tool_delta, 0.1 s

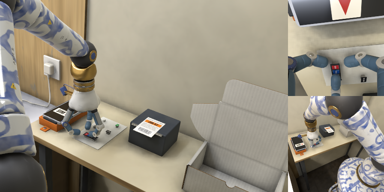R -114 545 803, 7 100 -5, 91 -5 41, 32, tips 0 -23 132, 21 12 133, -22 12 133. Base. Camera 558, 5 44 89, 99 -12 0

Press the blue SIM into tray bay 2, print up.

R501500500500500500499t500500500i500500500m501499499 B500500500
